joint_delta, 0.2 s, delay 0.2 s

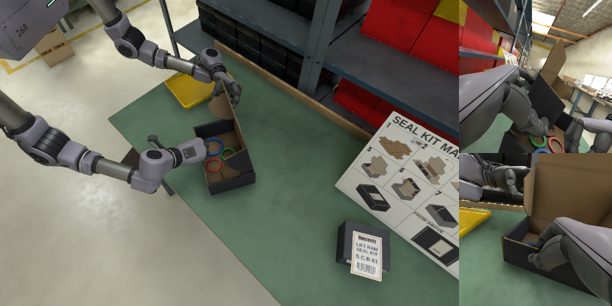R joints 3 3 75 -119 57 131, 459 -47 61, -7 52 -85, 83 50 23, 0, tips 16 39 124, 21 51 125, 5 50 125, -11 49 122, -28 49 109. L joints 9 3 66 -82 53 131, 537 58 171, 8 -91 -41, -91 10 -39, 45, tips 16 -5 120, 24 -86 121, 5 -44 74, -11 -40 66, -27 -38 59. Torso joints 617. Base. Camera 739 -502 841, -18 49 -85, 97 25 -6

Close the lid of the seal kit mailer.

R499498490499493493500t503532483i498480490m500490494r501495497l500498499 L497496521491498514498t500498500i500500500m500501500r500500500l500500500 B500500500
